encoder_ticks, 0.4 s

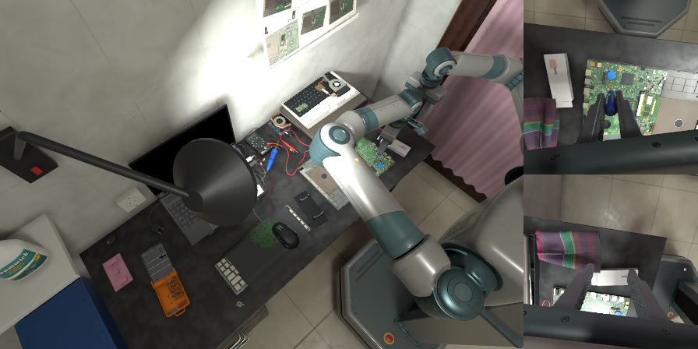R joints 68 61 -58 122 87 -106 -32, 497 -347 148, 0 0 -100, -100 1 0, 60. L joints 98 -5 -101 96 97 -77 -66, 472 -160 114, 0 0 -100, -24 97 0, 19. Torso joints 625. Base. Camera 252 577 1131, 39 -27 -88, -65 -76 -5
2820,2742,1386,3435,3039,843,1685,60,3165,1994,896,3144,3152,1168,1292,19,625,0,0,2048

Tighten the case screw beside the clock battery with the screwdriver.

2819,2743,1385,3435,3037,844,1685,60,3193,1987,863,3138,3178,1206,1945,0,626,0,0,2048
